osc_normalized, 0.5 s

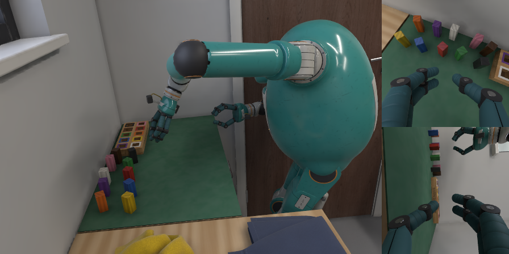R 368 -29 887, 75 66 2, -1 -1 100, 23, tips 0 -20 146, 12 19 147, -12 20 147. L 488 315 956, 39 38 -84, 70 -71 0, 22, tips 0 20 145, 12 -19 147, -12 -19 146. Base. Camera -37 1161 1415, 37 -83 -41, -93 -37 -10

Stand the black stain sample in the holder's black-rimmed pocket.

[0.000, 0.000, 0.000, 0.000, 0.000, 0.000, 0.64, 0.000, 0.000, 0.000, 0.000, 0.000, 0.000, 0.000, 0.000, 0.000, 0.000, 0.000, 0.000, 0.000, 0.000, 0.000, 0.64, 0.000, 0.000, 0.000, 0.000, 0.000, 0.000, 0.000, 0.000, 0.000, 0.554, -0.279, -0.047]
